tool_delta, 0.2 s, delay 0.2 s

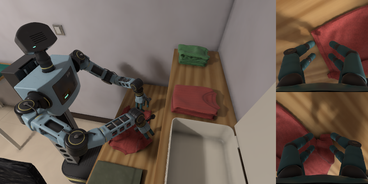R 21 846 545, 28 95 14, 50 -2 -87, 40, tips 18 -28 131, 19 28 131, -19 28 131, -19 -28 131. L 2 866 774, 18 98 -4, -60 7 -80, 34, tips 18 25 131, 19 -25 131, -19 -25 131, -19 25 131. Base. Camera 921, -3 67 74, 100 5 0

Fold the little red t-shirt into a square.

R508511509505504492501t500500500i500500500m500500500r500500500 L518503515499499466500i500500500m500500500r500500500 B500500500
